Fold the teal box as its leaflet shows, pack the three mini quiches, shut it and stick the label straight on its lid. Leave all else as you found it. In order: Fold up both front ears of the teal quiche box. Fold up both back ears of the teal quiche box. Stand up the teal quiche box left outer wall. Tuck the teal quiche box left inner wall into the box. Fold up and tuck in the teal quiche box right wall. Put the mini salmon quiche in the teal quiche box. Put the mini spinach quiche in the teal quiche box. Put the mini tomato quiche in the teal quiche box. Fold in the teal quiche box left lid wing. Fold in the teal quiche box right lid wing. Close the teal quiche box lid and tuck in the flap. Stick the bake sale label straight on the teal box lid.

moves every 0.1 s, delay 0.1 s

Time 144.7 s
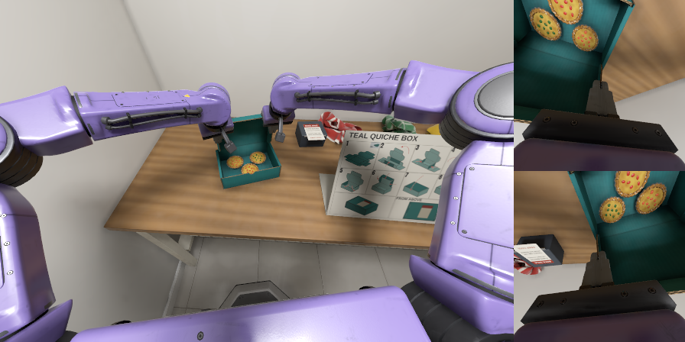C551 R511606384491588547402499482002e575536302 L462606370482587546408501462002e412540288

Re503504502
Re510514507
R499500500e516523510
Re519530513
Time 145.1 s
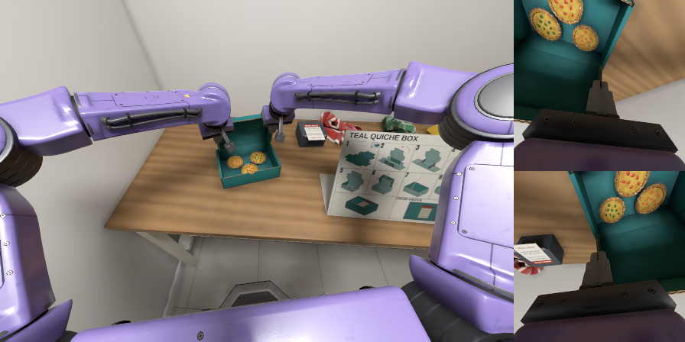C551 R511605384491588547402500482002e576537302 L462606370482587546408501462002e412541288

Re519533513
Re518535513
R500499500e514529510
hold
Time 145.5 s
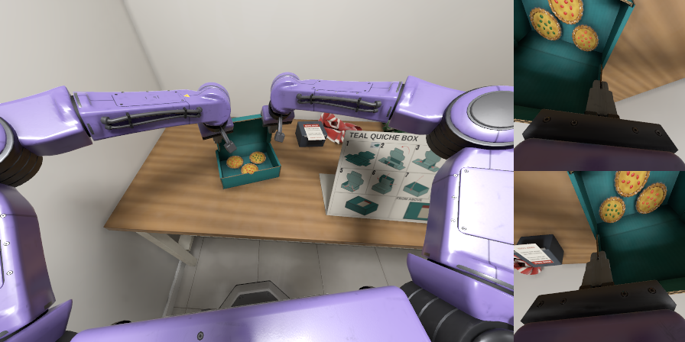C551 R511606384491588547402499482002e581546306 L462606369482587545408501461002e412540288

hold
hold
hold
hold
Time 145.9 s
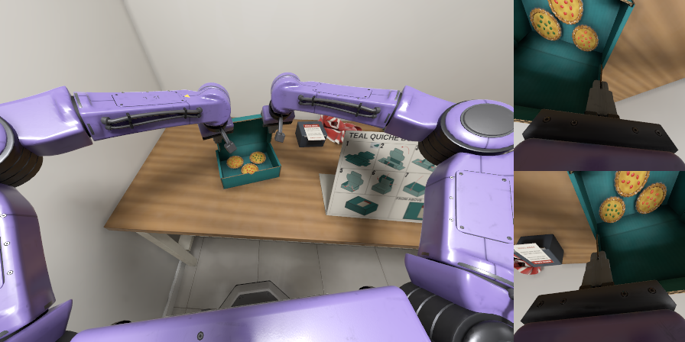C551 R511606384491588547402499482002e583551308 L462606370482587545408501462002e412541288

R502504493508501502500 L502504494507500502500
R503509487515501504500 L503508488514501504500e498492493
R505513481521501506500 L504513482520501506500e500489491
R506515478523500506500 L505514479523501506500e505488493
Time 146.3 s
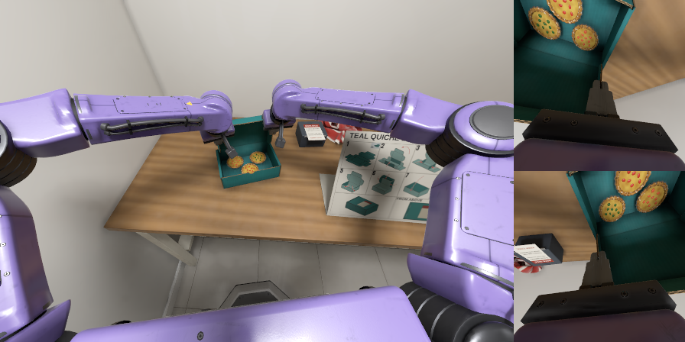C551 R512607382489583555402499483002e586550306 L463607368480583553407502462002e412539287

R505517479524500507500 L505516480523500507500e512489496
R505519481524500507500 L505519481523500507500e519490500
R504521483524500507500 L505521483523500507500e526494505
R503520485523500507500 L504520485523500506500e529498508
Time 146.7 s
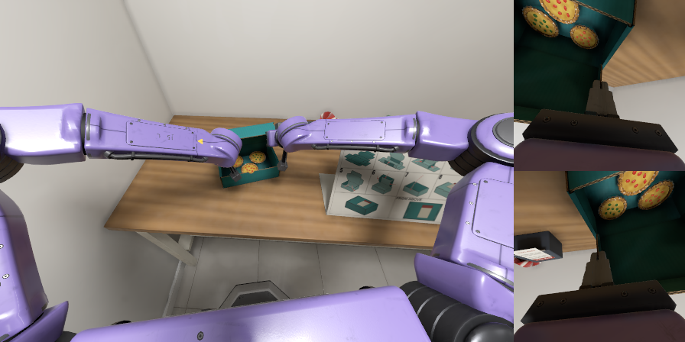C551 R513612376484565574402496482002e595553303 L464612362475566571407504463002e414536286

R502515488516500505500 L504515489517500504500
hold
L501503497504500501500
L500501499
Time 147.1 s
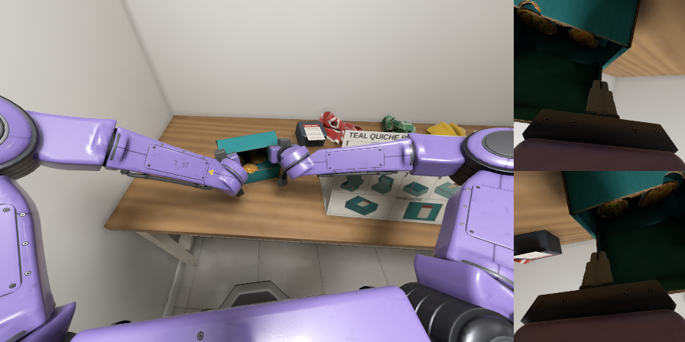C551 R514617373481550584402494481002e599560302 L465617359472551581407506464002e421535288

R499501499500499500500
hold
hold
hold
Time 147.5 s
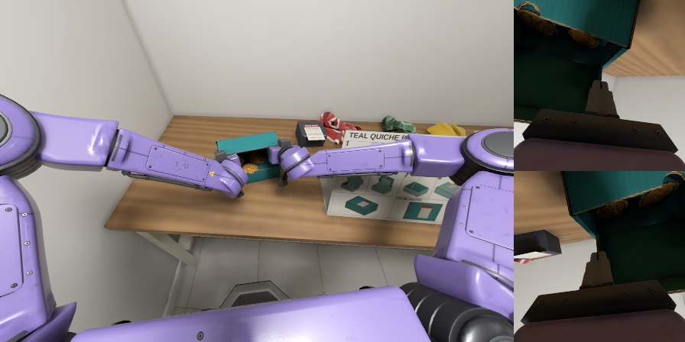C551 R514617373481550584402494481002e600560302 L465617359472551581407506464002e421535288

R499500500500500500530
hold
hold
hold
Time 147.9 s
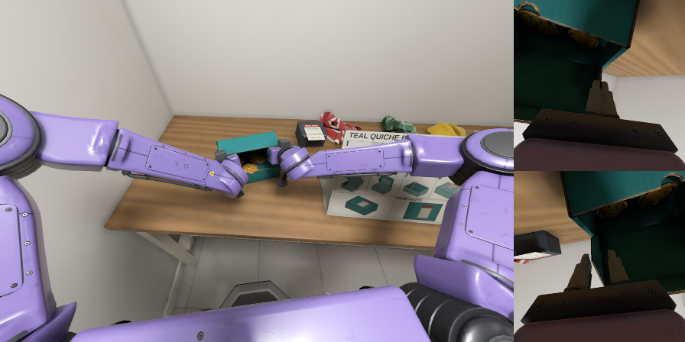C551 R514617373481550584402494481032e600560302 L465617359472551581407506464002e422535288

R501499498
R506495486
R512491476
R520492478
R528495488
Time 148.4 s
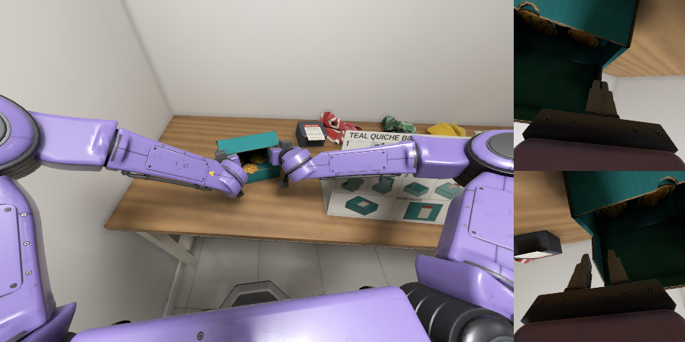C551 R515616370480550584402494481032e602560300 L465617359473551581407506465002e421535288

R536497500
R540494507
R536480510499497498500
R527465509498493495500
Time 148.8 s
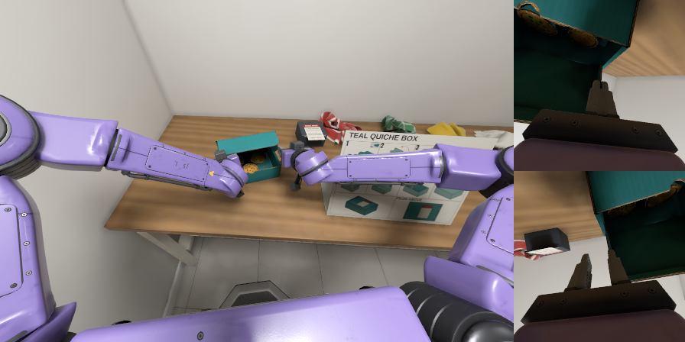C551 R525614368481550584402494481032e610561293 L465617359472551581407506464002e421535288

R513451508495483488500e515486474
R498444506493473481500
R479444505492465476500
R463448504492461474512
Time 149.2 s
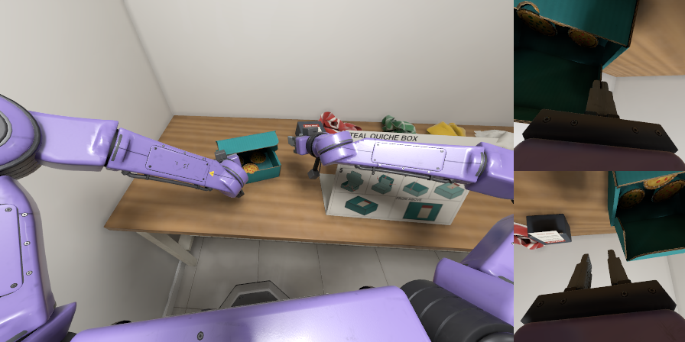C551 R531603370475556579405503468032e616558285 L465617359472551581407506464002e421535288

R448459503491459473500e460462524
R438470502491459473513e449468534
R432482500490458473500e439476541
R431492499490458473512e433484543
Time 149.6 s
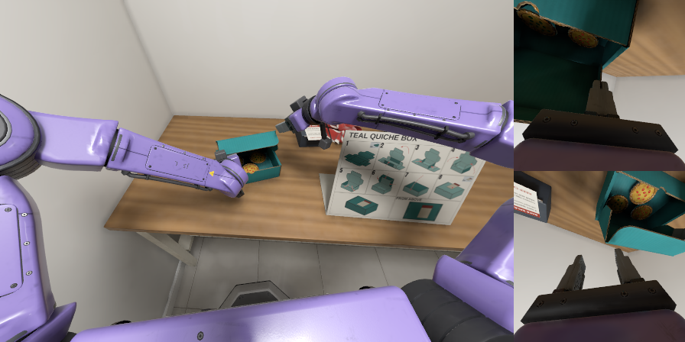C551 R519589372465571561429522433056e606546290 L465617359472551581407506464002e421535288

R434502499490458473500e428493542
R438510498490458473512e424501539
R445517498490458474500
R452522499491459474500
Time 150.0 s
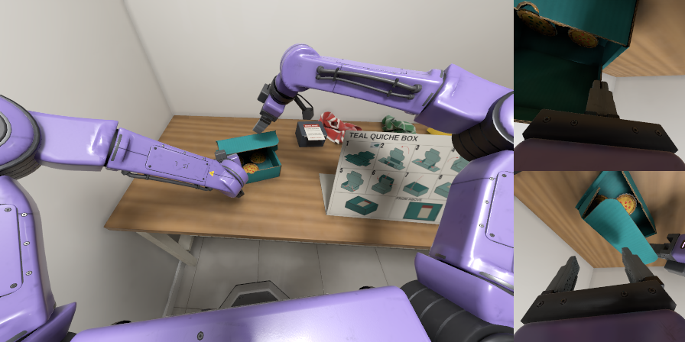C551 R499588372467587536473528408080e585543303 L465617359472551581407506464002e421535288

R460523500492465478500
R467523500494472482500
R477524501496482489500
R486524501
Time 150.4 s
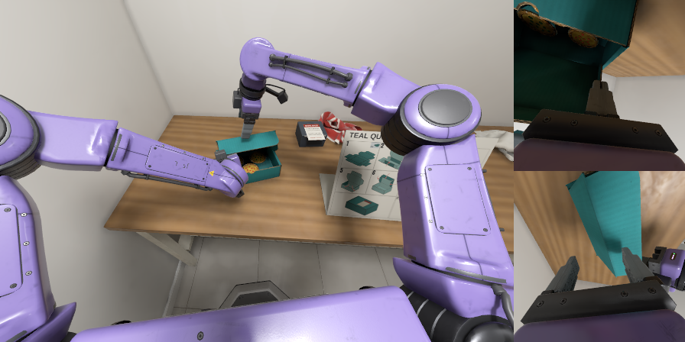C551 R485594372480597517517520404080e562547310 L465617359472551581407506464002e422535288

R494519502
R498511501
hold
hold
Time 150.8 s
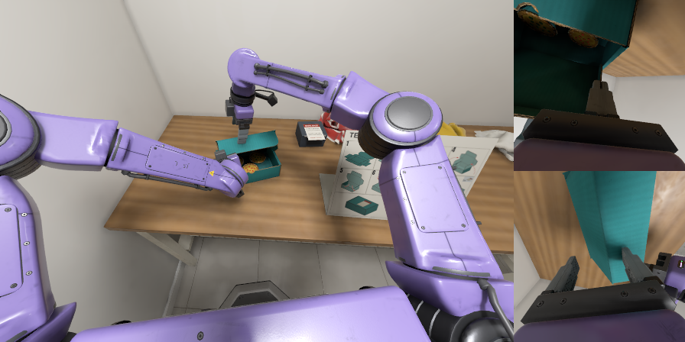C551 R481600372483598513526517405080e555550312 L465617359472551581407506464002e421535288

hold
L500499500501500501526
hold
hold
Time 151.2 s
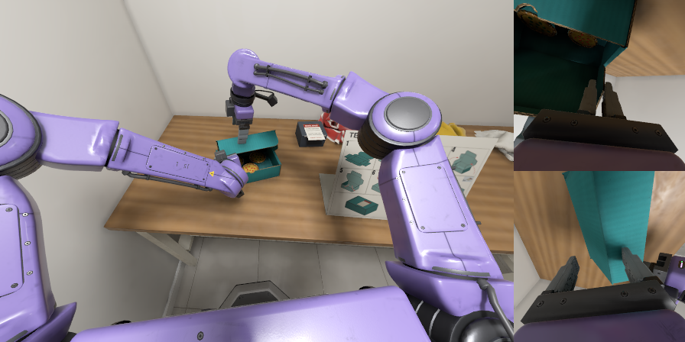C551 R481600372484598513526517405079e555550312 L465617359472551582407506464028e422535288

hold
L501499493
L503498479
L496497471
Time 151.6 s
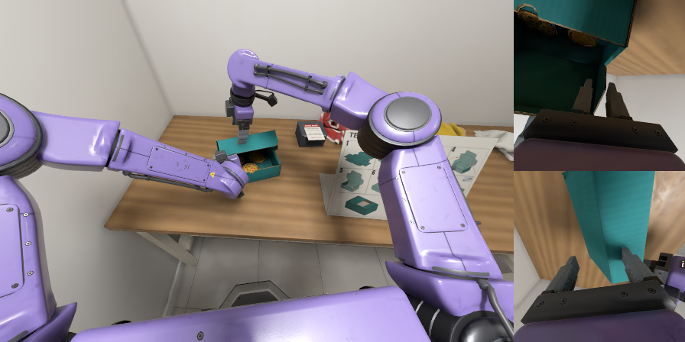C551 R481601372484598513526517405080e555550312 L465617358472550582407506464028e422535288

R499501500501500500500 L480497471e482489486
L468499479493505501507
L466501488482515504500
R499500501 L471503493471525506506
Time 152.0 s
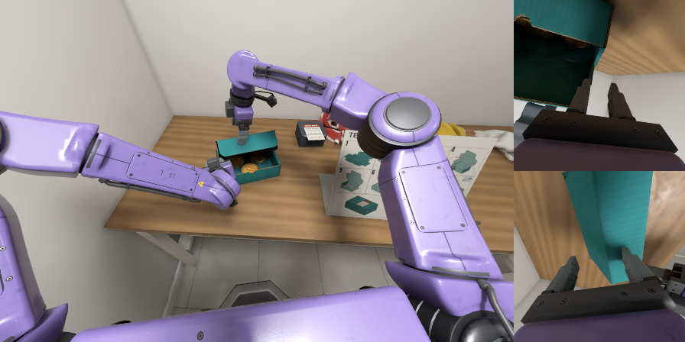C551 R481601372484598514526518405080e555550312 L460616350473552581406504466035e418532284

L476503496464532507500
L479502499461536507507e443515470
L482500502460538507500e457521482
L484499506460538507506e473525498
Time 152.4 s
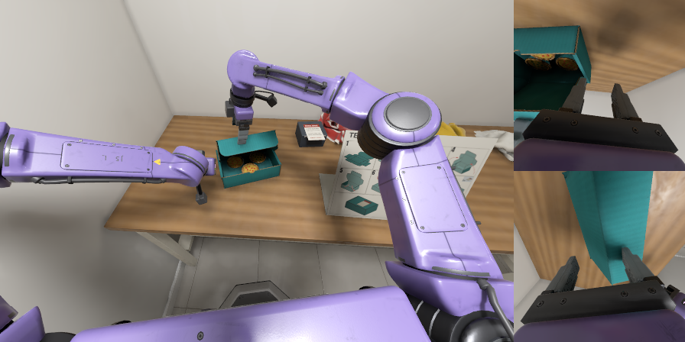C551 R481601372484598514526518405080e555550312 L452617349490578562401489498047e398533274

L485499508460538507500e490525513
L486500510460538507507e505524526
L487499510459538507500e520523536
L494503512468539504511
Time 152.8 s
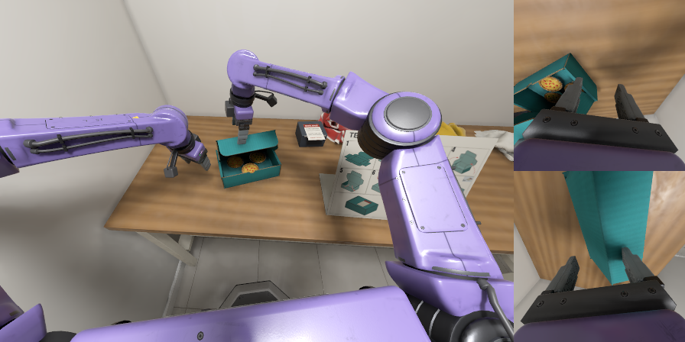C551 R481601372484598514526518405080e555550312 L446617351500597526409489540060e392541275

L506511515484540497500
L517519519500539489511
L522524521510539483500
L524525521514538481512
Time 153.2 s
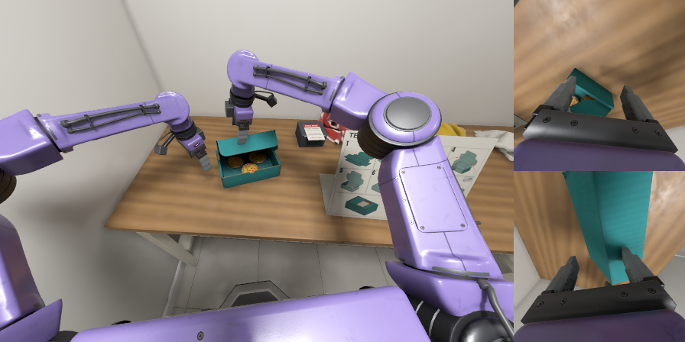C551 R481601372484598514526518405080e555550312 L448621356509599506433502575082e396549285

L526525522516538480500e484546505
L522521518514531483500
L515514512510521489500
hold
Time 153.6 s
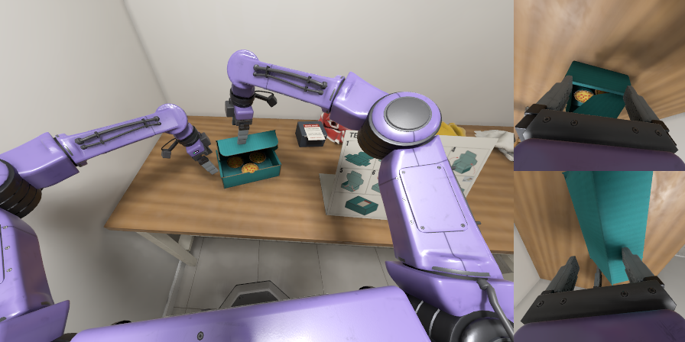C551 R481601372484598514526518405080e555550312 L455628362531594512466500594094e392561287

hold
hold
hold
hold
L504506503
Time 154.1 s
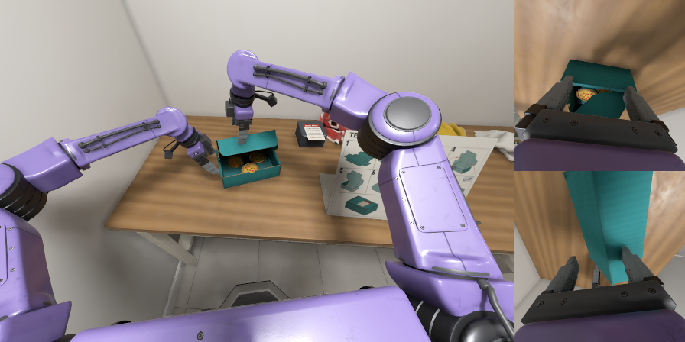C551 R481601372484598514526518405080e555550312 L456629363535593513472497596094e391565287

L508511505
L509518505500501500500
R501501499 L506520503
R504504494501499500500 L503516501
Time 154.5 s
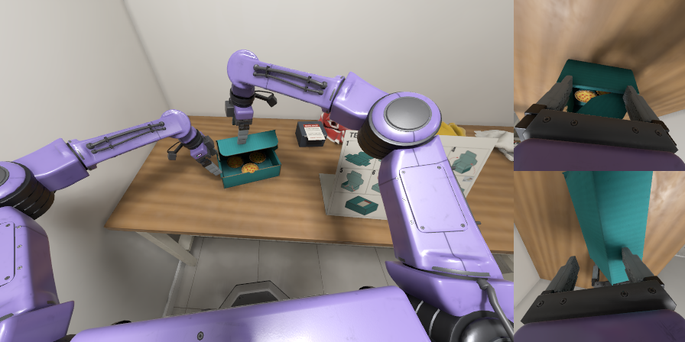C551 R481601372484598514526518405080e555550312 L458632364535593513472497596094e393566288

R508507487e521499499
R509511483501499501500
R509513481
R507512483501500501500
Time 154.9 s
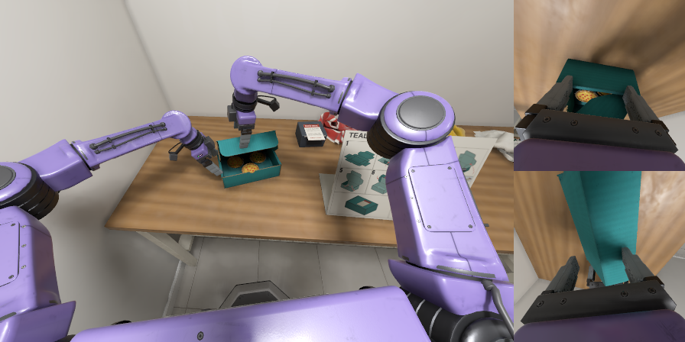C551 R483603369483597515527519406080e560549313 L459633365537592512472499596094e394567290

R506512485502500500500
R503516492503500500500 L500512501
R501522497503500501500
R501526501504500501500
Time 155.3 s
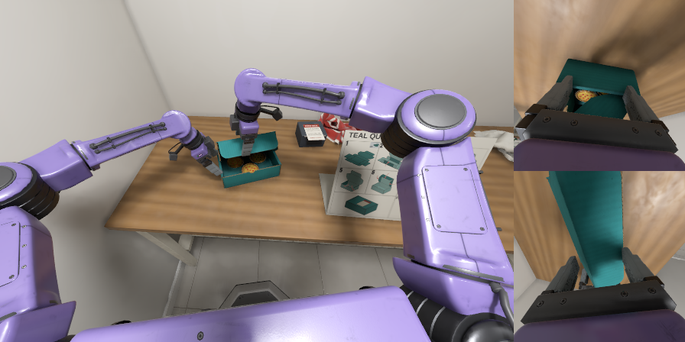C551 R485606364483597518527522406080e566548312 L458633365537592511472499596093e393567290

R500527503504500502491
R500526502505499502500
R500528503505500502490e507510503
R500533503504500501490e506512504
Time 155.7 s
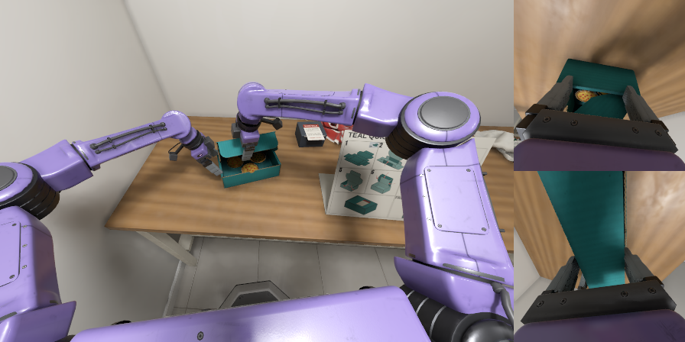C551 R485612365480595525526530408079e568549313 L458633366537592512472499596093e393567291

R500535504503500501490
R500537503502500501490
R500538503500499500500
R500538502
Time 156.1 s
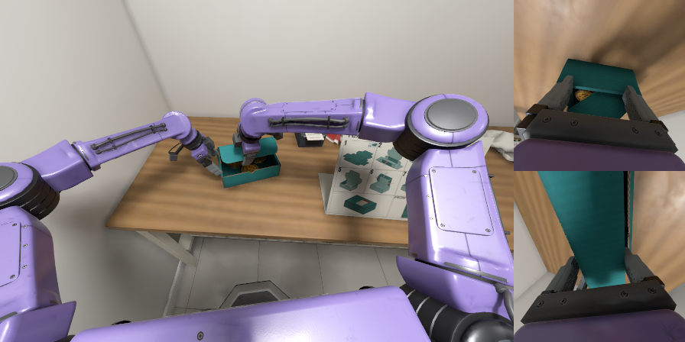C550 R484617365477590537525542413081e571550313 L458633366536592513472498596092e393567291

R501537501492500498490
R501534500487500497490
R501531499482500495490
R501527500481500495490
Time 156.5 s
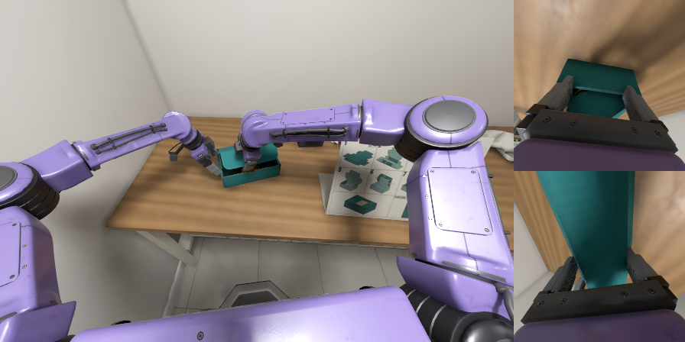C550 R485622364476589539525545414088e572551313 L458633366536592513472498596092e393567291

R501524500483501495490
R505522495483501493490
R510521489481502490500e488508505
R511523484477502488500e487511506
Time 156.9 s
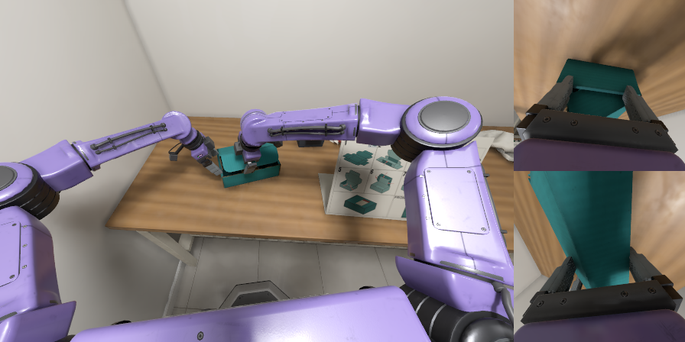C550 R485623362479592533527538411094e571552313 L458633366536592513472498596092e393567291

R512526481473502489492
R511530481471502489500
R511535482469502489500
R500503504499500500500e500500500 L500503504499500500500 B500500500
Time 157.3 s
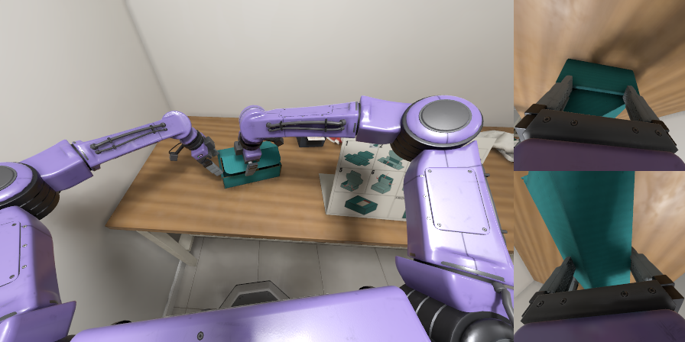C551 R487622358482595526525530408094e571551313 L459633365537592511473499596094e393567291

R499504510502497499500e499502501
R498504511e498503502
R499502506494499499504e497504503
hold
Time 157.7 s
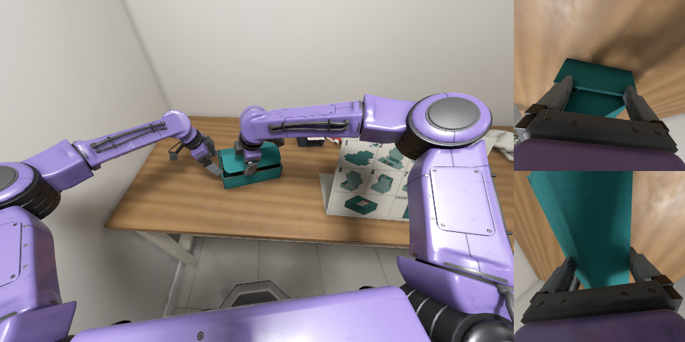C551 R487621359482594530525534409093e571549311 L458633365538592510473501596094e393568290

hold
R499505498495499499510
R500502497494500499497
R500499495491500499500
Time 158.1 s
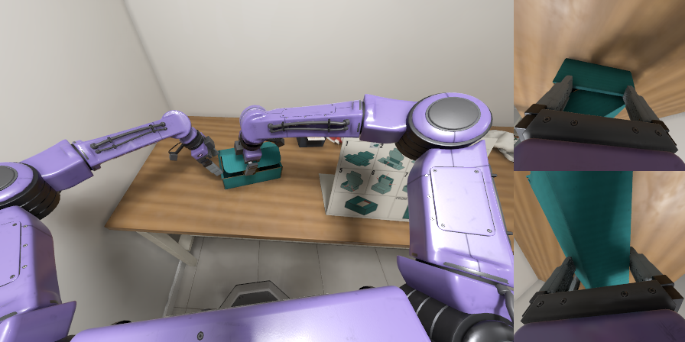C551 R487621359482594529525533409094e572549311 L458633365537592511472500596094e393567290

R501498493487500498496
R501496493484500497500
R501496493484500496500
R501498494486500497500
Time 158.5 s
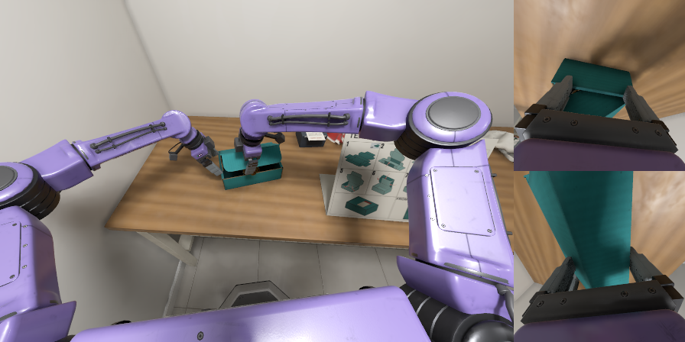C551 R487619357483596522525526407094e571549311 L458633365538592511472500596094e394567289

hold
hold
hold
R500506497
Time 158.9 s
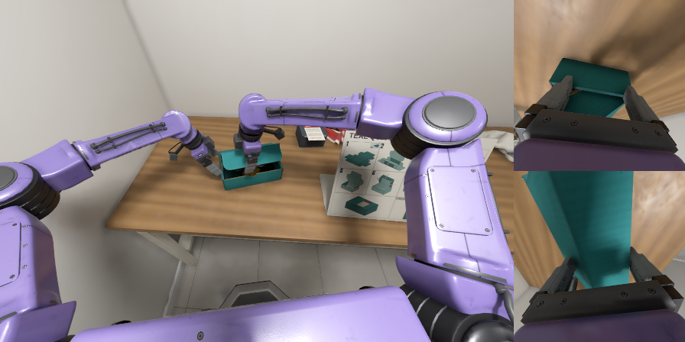C551 R487617357484597516525520405094e570549311 L458633365537592511472500596094e394567289

hold
R500506497494499499510
L501504501
L501506501
L501509501
L501510501
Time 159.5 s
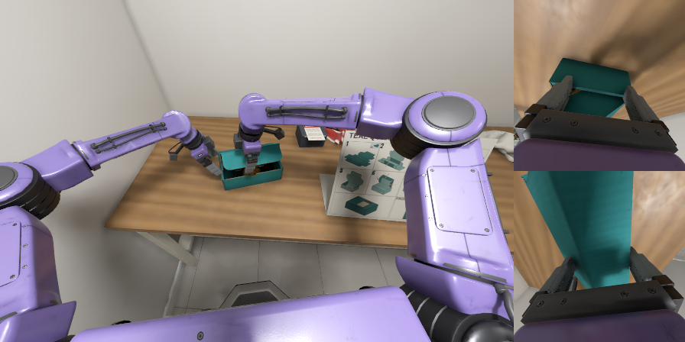C551 R487617357484597516525520405094e570549311 L458633365537592511472500596094e394567290

R500504496493500498500 L501511501
R500502495491501498500
R500500493488501497500
R501499492486501497500 L500510501
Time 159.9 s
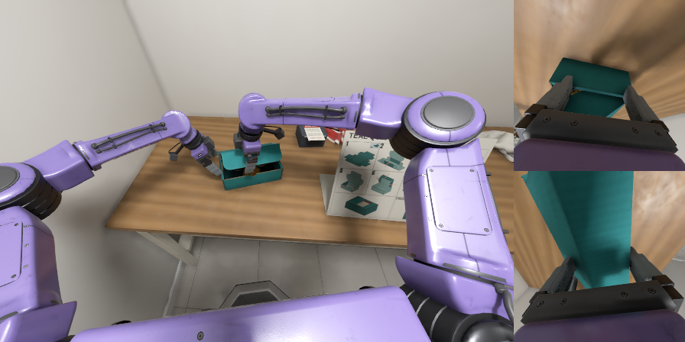C551 R487617357485598515525519405094e569549311 L459633365539592510472501596094e394568290

R500500492487500497500
hold
hold
R500502496495499499500
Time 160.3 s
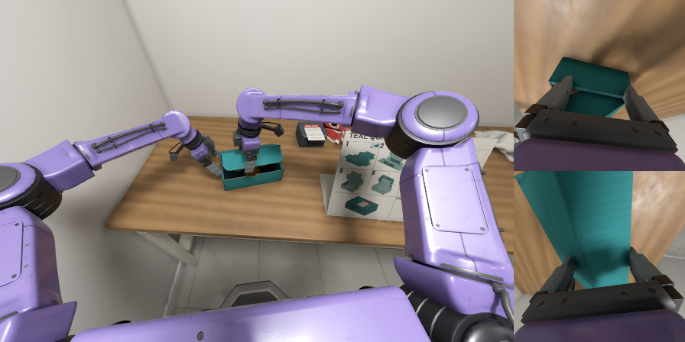C551 R487616355487599507524510403094e567549311 L459633365539592510472502596094e394568290

hold
hold
R499506499497500500500 L499512501
R499510501500500500500 L499514501
R499513503504501501500
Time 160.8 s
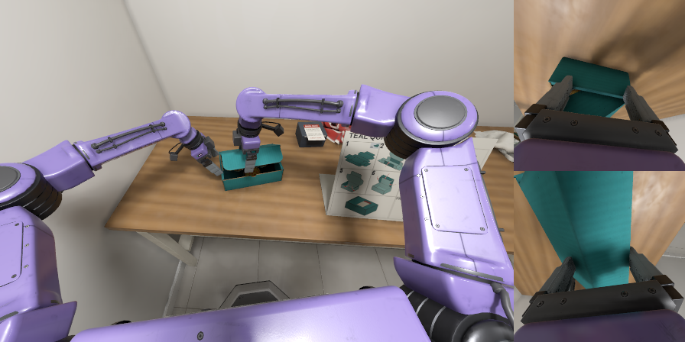C551 R487616355487599507523510403094e567549312 L459633365539592510472502596094e394568290

R498515505508501502496e507504500
R497516508508501503500
R497517510507500503500
R497519512505500502500
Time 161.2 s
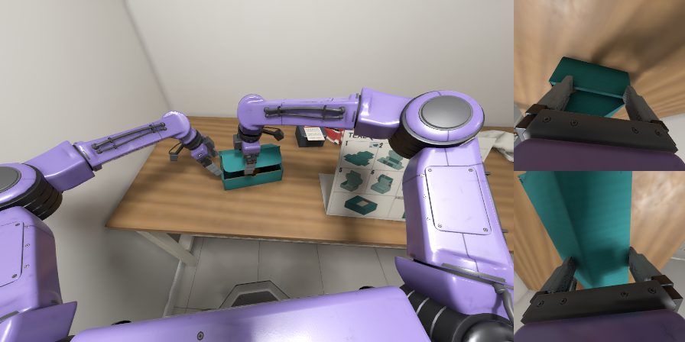C551 R487618357485597516523520405093e569549312 L458633366539591510472501596093e393568291

R496521514503501501500
R496522516
R496523517
R496524517495501499500
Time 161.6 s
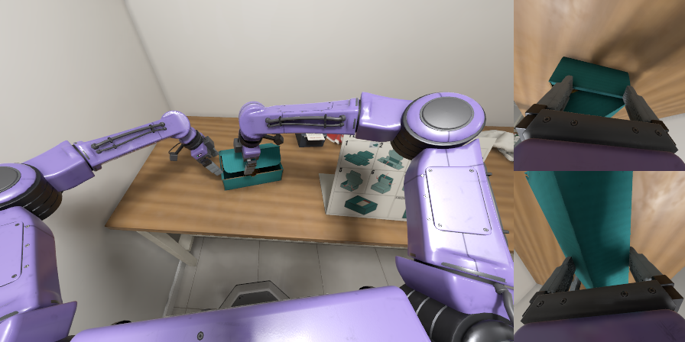C551 R486621360483595525522529407094e569550312 L458633366539591510472501596093e393568291

R496523516493500499500
R497520511
hold
R499513503
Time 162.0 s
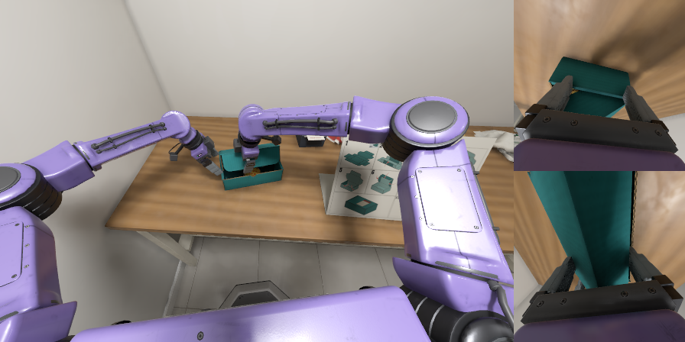C551 R485625364483595527522530407094e567552314 L458633366540591510472501596093e393568291

hold
R500510501494501499500
hold
hold
